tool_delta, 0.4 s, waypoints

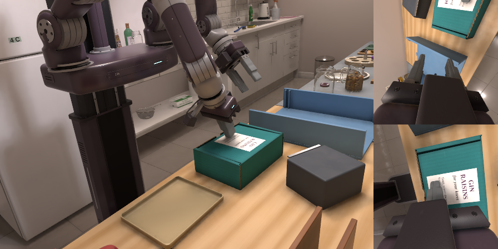R 87 348 751, 31 89 33, 72 0 -69, 0. L 167 249 873, 48 74 -47, -53 67 52, 50. Base. Camera 1283, -4 39 92, 100 9 0

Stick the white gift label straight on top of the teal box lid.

R499501503499501499503 L502499501500500500501 B500500500
